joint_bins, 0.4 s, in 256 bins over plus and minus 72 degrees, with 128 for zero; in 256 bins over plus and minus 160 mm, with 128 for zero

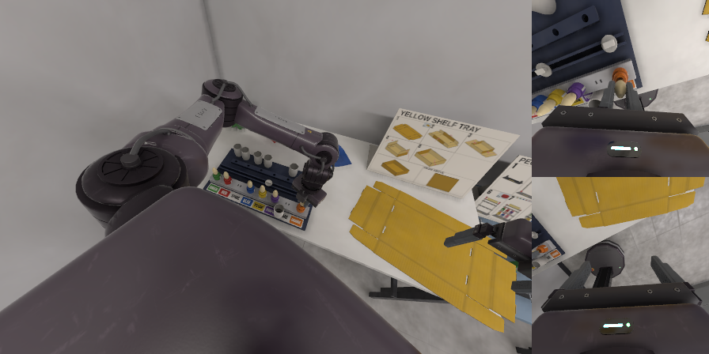R joints -46 134 49 112 -73 24 149, 452 -240 1139, 0 0 -100, 0 -100 0, 110. L joints 74 39 -99 102 -74 -16 148, 417 147 911, 0 0 -100, -6 -100 0, 19. Torso joints 845. Base. Head 44 57. Camera 107 48 1542, 39 38 -84, 69 -72 0

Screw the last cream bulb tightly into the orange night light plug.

128 128 128 128 128 128 128 255 128 128 128 128 129 128 128 1 128 128 128 128 128 128
